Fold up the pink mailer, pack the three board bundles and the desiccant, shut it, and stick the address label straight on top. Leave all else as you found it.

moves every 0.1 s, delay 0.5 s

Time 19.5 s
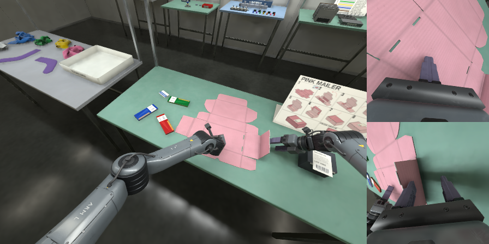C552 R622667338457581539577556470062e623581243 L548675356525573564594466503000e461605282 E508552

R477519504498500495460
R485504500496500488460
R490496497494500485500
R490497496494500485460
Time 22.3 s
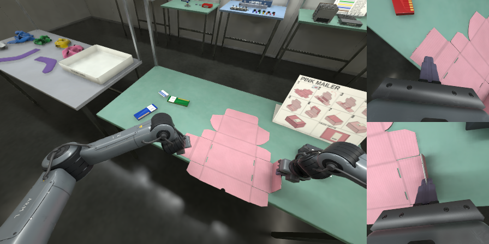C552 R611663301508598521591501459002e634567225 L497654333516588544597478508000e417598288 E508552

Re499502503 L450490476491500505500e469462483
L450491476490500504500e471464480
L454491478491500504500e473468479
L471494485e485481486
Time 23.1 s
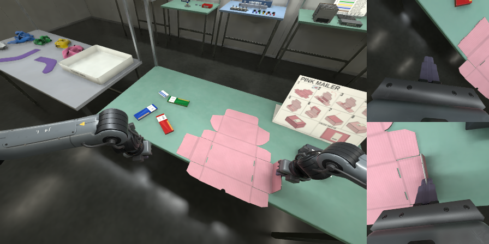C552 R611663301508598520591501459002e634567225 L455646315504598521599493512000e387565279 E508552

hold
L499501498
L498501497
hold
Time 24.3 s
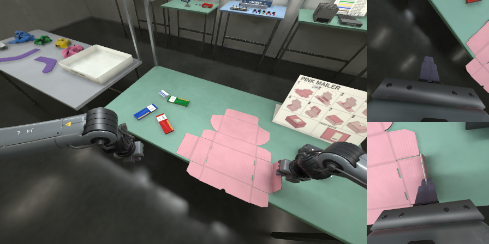C552 R611663301508598520591501459002e634567225 L451645312503598518599495512000e382560275 E508552

R503501497
R507494498
R514487495
R514480493
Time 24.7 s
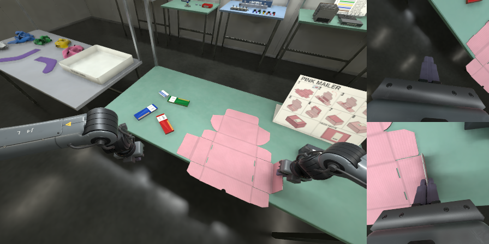C552 R612663300509598520591500459013e635567224 L450645312503598518599495512000e382560275 E508552

R507473496
R501475500
hold
R500498500
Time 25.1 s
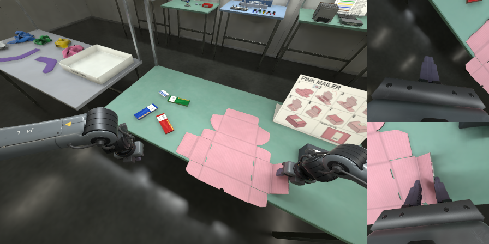C552 R615662298509598519591500459034e635567222 L450645312503598518599495512000e382560275 E508552

Re499496502
hold
hold
hold
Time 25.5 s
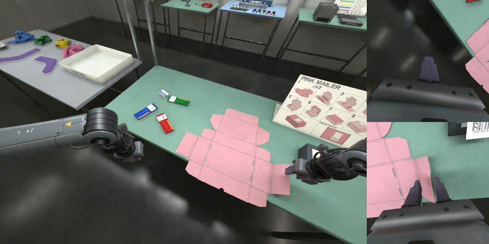C552 R618652296509598519591500459034e637565218 L450645312503598518599495512000e382560275 E508552

hold
hold
R499500501
hold
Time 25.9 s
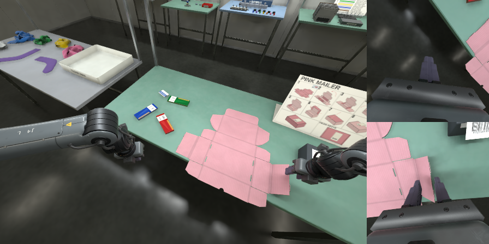C552 R618653296509598519591500459034e637564218 L450645312503598518599495512000e382560276 E508552

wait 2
B500500495
B501501483
B501501466
R501500501 B501501450
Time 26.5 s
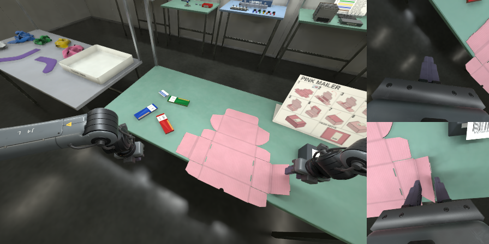C552 R618653296509598519591500459034e637564218 L450645312503598518599495512000e382560276 E508552

B502501440
B502501437
B502501440
B501501449
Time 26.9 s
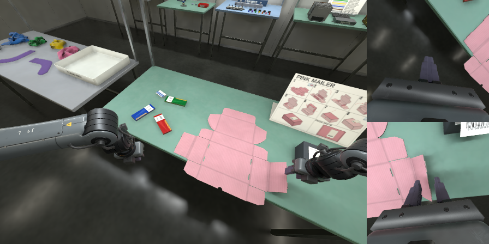C552 R617653296509598519591500459034e637564220 L450645312503598518599495512000e381560274 E508552

B501501463
B501500481
hold
hold
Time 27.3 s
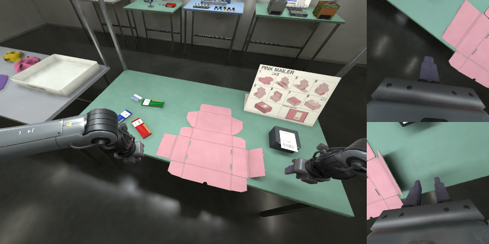C552 R618653297509598519591500459034e636564222 L450645312503598518599495512000e380560273 E508552

hold
hold
hold
hold
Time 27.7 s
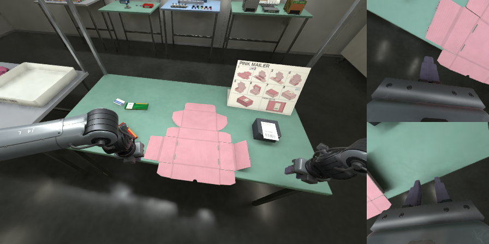C552 R618653297509598519591500459034e637564218 L450645312503598518599495512000e382560276 E508552

R498501503500500500495 L501501504
R488503519501497500500 L508506521502502500500e514493509
R478505537502495499490 L515512541504505501500e526492517
R472506547503494499500 L517513553505506502500
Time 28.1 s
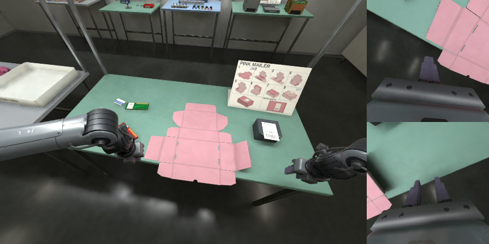C552 R618653297509598519591500459034e637564219 L450645312503598518599495512000e382560276 E508552

R471507547503493500484 L517514553504506501500
R472507544503493500500 L517515550504505501500
R472507544503494499495 L518515550505505501500
R473507545504494499500 L518514551505506501500
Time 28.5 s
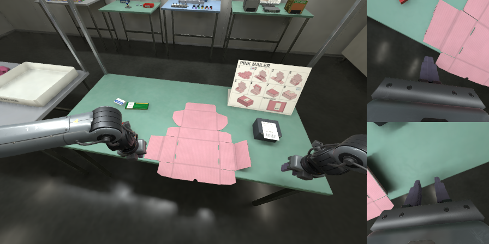C552 R614654302509598520592500461034e635563222 L453647318503598519599495509000e385559278 E508552

R472507545504494499496 L518514552505506501500
R472506544503493499500e466504533 L518515551505506501500e540510512
R472507544503493500492e463505532 L517517548505505501500
R473507545503494500500 L514525538504504501500
